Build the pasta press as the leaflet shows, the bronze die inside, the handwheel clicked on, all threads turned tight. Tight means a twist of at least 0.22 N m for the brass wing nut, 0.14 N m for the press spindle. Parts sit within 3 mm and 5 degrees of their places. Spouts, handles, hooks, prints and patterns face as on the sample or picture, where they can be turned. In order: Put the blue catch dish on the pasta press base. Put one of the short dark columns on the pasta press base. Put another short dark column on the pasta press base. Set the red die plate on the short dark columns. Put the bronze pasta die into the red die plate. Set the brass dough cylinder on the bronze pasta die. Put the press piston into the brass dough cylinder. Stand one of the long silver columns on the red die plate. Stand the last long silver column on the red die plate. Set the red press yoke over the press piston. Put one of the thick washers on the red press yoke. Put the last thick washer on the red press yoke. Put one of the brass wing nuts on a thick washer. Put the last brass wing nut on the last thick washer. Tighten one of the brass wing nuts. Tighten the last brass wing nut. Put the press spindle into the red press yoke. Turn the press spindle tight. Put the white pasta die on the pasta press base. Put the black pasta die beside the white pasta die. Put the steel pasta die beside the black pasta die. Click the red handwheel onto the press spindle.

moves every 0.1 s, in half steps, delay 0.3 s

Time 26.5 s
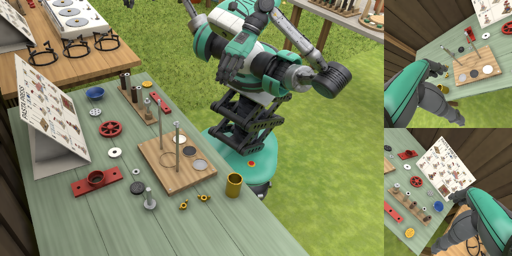C542 R453608556500600500431500428096t515488623i521606624m504606625r487607622l472604602e486616634 L537630464500600500569500573096t515512623i521394624m504394625r487393622l472396602e618632459

hold
L511498492500504500500
L531498478500508500500
L557496461500516500500
R503498500 L577494447500524500500
L587492437500530500500
L588490436500532500500e561540508
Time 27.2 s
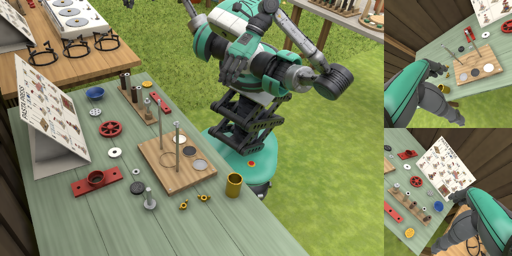C542 R453608556500600500431500428096t515488623i521606624m504606625r487607622l472604602e486616634 L541630461501600500571500570096t515512623i521394624m504394625r487393622l472396602e620634459

L590490437500528500500
L590490437500518500500
L590492437499510499500
L587494437
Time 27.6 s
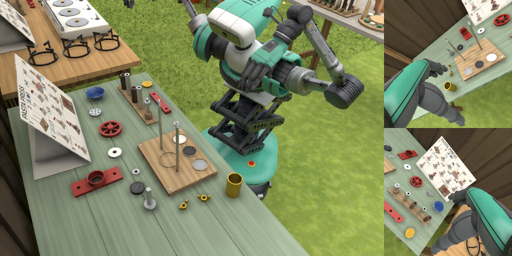C542 R453608556500600500431500428096t515488623i521606624m504606625r487607622l472604602e486616634 L558629449500600500584500554096t515512623i521394624m504394625r487393622l472396602e632642459

L573504448
L551516464
L527518482
L510510493
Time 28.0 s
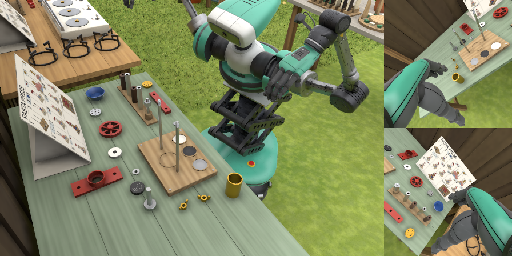C542 R453608556500600500431500428096t515488623i521606624m504606625r487607622l472604602e486616634 L575627436500600500588500548096t515512623i521394624m504394625r487393622l472396602e639648461

hold
hold
hold
hold
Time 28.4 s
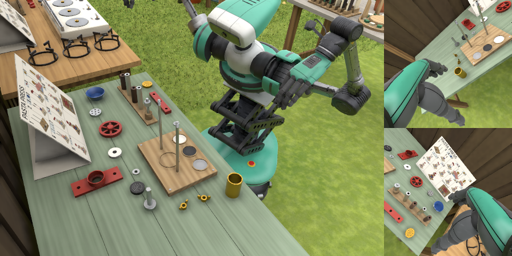C542 R453608556500600500431500428096t515488623i521606624m504606625r487607622l472604602e486616634 L580630433501600500588499548096t515512623i521394624m504394625r487393622l472396602e642651462

Rr500498500
Ri501500500m501500500r500475500l501490505
Ri502500500m502500500r501445484l504460505
Rr502441459l507438484
Rr503461446l506448457
Ri501500500r501487462l503475456
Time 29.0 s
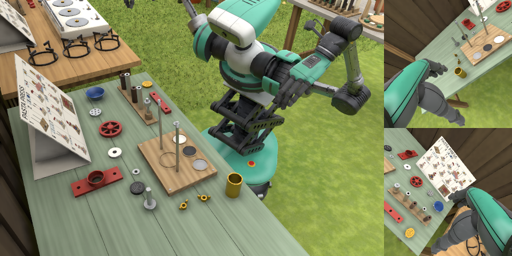C542 R453608556500600500431500428096t515488623i522605624m504606625r487591622l472599605e486616634 L580630433501600500588499548096t515512623i521394624m504394625r487393622l472396602e642651462

Rr501498484l500497475
Rr500500495l500500493
R501496501r500500498l501500498 L501496501
R504486504l501500498e504488504 L503486503500500503500e496496496
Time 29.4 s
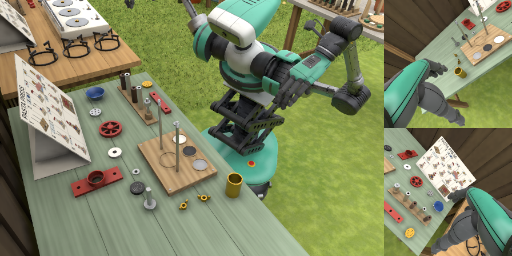C542 R453608556500600500431500428096t515488623i523605624m506606625r490540569l479538566e486616634 L580630433501600500588499548096t515512623i521394624m504394625r487393622l472396602e642651462

R506468506499500501500l501500498e510468510 L504468504e493482496
R507450507l500500498e514448514 L506452506499500501500e492464497
R507440507499500501500e515436510 L504440507e489452497
R501442504e515434507 L503442503e489452500
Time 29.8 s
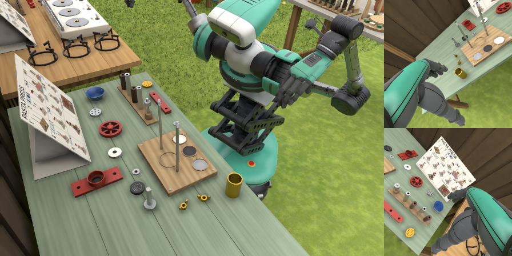C542 R453606556500600500431500428096t515488623i524605624m506606625r490540566l479539562e486616634 L580628433500600500587500548096t515512623i521394624m504394625r487393622l472396602e642651462

R499452499l500501499e511440509 L500452500500500500500e494454503
R497456497e510442510 L499458499e499456504
R499456499e510442510 L497458500e500456506
R499456499e510442510 L499458499e499456507
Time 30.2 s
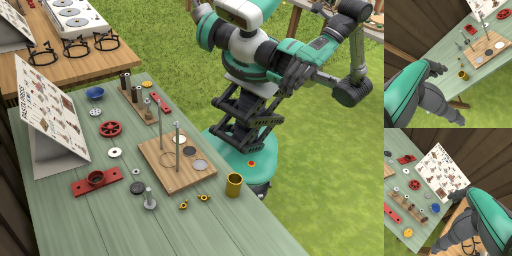C542 R455594557499600499431499428096t515488623i524605624m506606625r490540566l479539561e489603636 L582616434499600499587501549096t515512623i521394624m504394625r487393622l472396602e639642461

R499458499e508444509 L497458497e496456504
R496462496e507444504 L496462496501500499500e491460503
R494472494501500499500e504450507 L496472496e494466503
R494486494e499464507 L496488496501500499500e497480503
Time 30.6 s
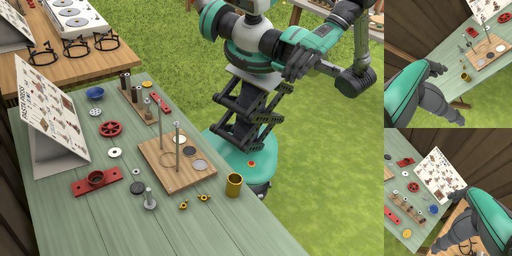C542 R454585557499600499431499428096t515488623i524605624m506606625r490540566l478539560e491591638 L581607434499600499587501549096t515512623i521394624m504394625r487393622l472396602e639633462

R496498496 L496498496501500499500e494496500
hold
hold
hold
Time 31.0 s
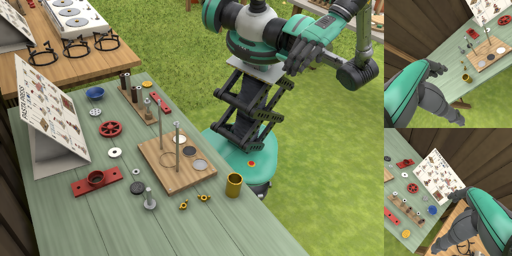C542 R454580556500600500431500428096t515488623i524605624m506606625r490540566l478539560e492581639 L581603433500600500587500549096t515512623i521394624m504394625r487393622l472396602e638626463

hold
hold
R496500507500502500500
R481506518500506500500
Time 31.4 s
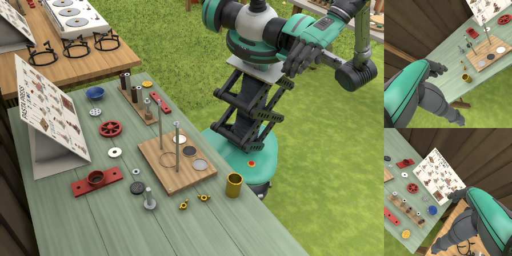C542 R453581556500600500431500428096t515488623i524605624m506606625r490540566l478539560e492581639 L580603433501600500587499549096t515512623i521394624m504394625r487393622l472396602e637627463

R464516538497512500500
R449528559497518500500e498530538
R434544576497522500500e498540547 L500498503
R427562586497524497500e492552552
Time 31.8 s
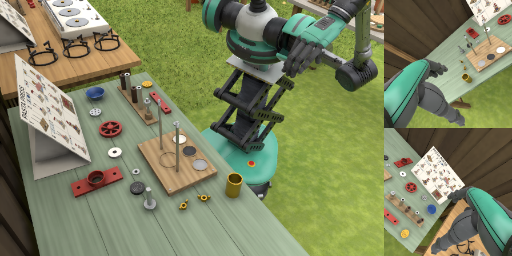C542 R451582558500600500429500430096t515488623i524605624m506606625r490540566l478539560e492582640 L580603433501600500587500549096t515512623i521394624m504394625r487393622l472396602e637627463

R424580586497524494500e487566555
R426600579499522493500e483578551
R432620562499518493500e477588542
R445634538501512493500e471596531
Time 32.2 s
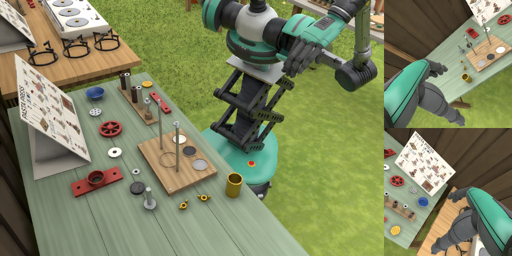C542 R438592573501600497419499441096t515488623i524605624m506606625r490540566l478539560e490590649 L580603433501600500587500549096t515512623i521394624m504394625r487393622l472396602e637627462

R460638508501504493500e467600518
R476636476503496494500e463600503
R493626445503490497500e459592484
R511614422504484501500e458580471
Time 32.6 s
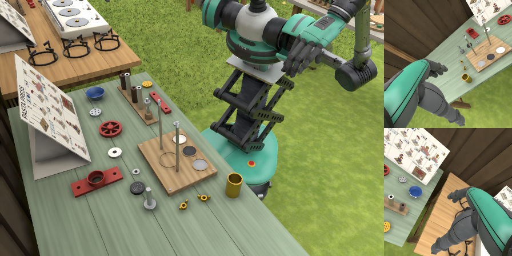C542 R425616584506600496413503451096t515488623i524605624m506606625r490540566l478539560e486608658 L580603433501600500587500549096t515512623i521394624m504394625r487393622l472396602e637627463

R526596407504480504500e458576463
R536574400503478506500e459564453
R542552403501476507500e465546450
R543538413500478508500e472532455
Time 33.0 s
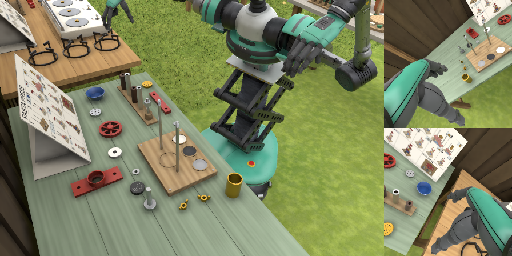C542 R424641573508600498417505444096t515488623i524605624m506606625r490540566l478539560e478627656 L580603433501600500587500549096t515512623i521394624m504394625r487393622l472396602e637627462

R542528428500482508500e479522462
R532518447500486508500e485516470
R521508468500490506500e490510482
R510504487e497502494
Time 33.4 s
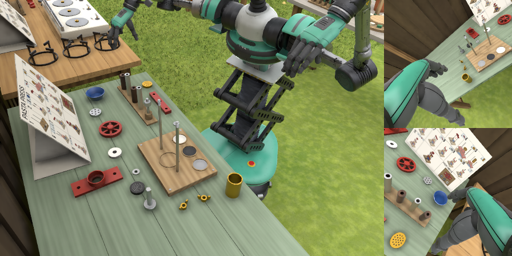C542 R432652554503600500427502432096t515488623i524605624m506606625r490540566l478539560e471637646 L580603433501600500587500549096t515512623i521394624m504394625r487393622l472396602e637627463

R503500497
hold
hold
hold
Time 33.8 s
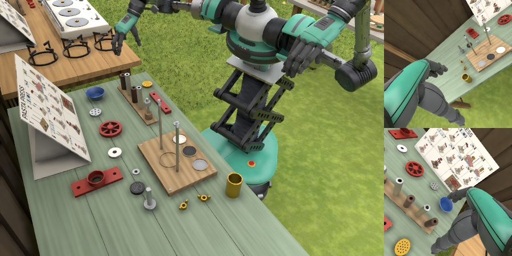C542 R436654548500600500431500428096t515488623i524605624m506606625r490540566l478539560e468640642 L580603433501600500587500549096t515512623i521394624m504394625r487393622l472396602e637627462

R482516493
R462536484
R441556474
R427566465
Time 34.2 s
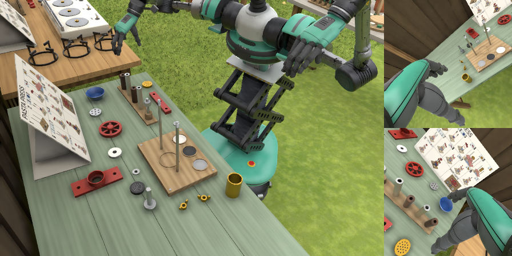C542 R435654548500600500431500428096t515488623i524605624m506606625r490540566l478539560e468640642 L580603433501600500587500549096t515512623i521394624m504394625r487393622l472396602e637627463

R418572463
R418576463
R418574463
R418574463
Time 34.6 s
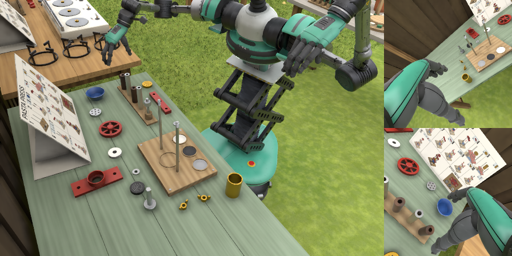C542 R423665542500600500431500428096t515488623i524605624m506606625r490540566l478539560e467644637 L580603433501600500587500549096t515512623i521394624m504394625r487393622l472396602e637627463

R420572464499500501500
R425572467
R444564474
R465552484
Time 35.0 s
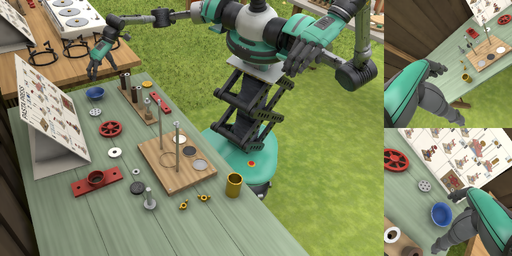C542 R406681535501600500431501428096t515488623i524605624m506606625r490540566l478539560e464652625 L580603433501600500587500549096t515512623i521394624m504394625r487393622l472396602e637627463

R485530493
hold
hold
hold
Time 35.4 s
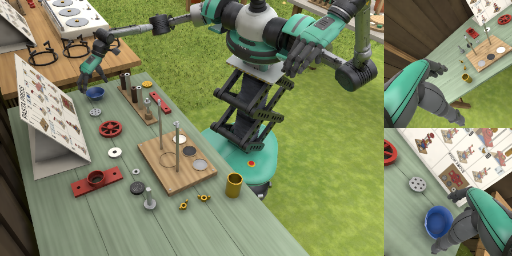C542 R396693530501600500431501428096t515488623i524605624m506606625r490540566l478539560e464656614 L580603433501600500587500549096t515512623i521394624m504394625r487393622l472396602e637627463

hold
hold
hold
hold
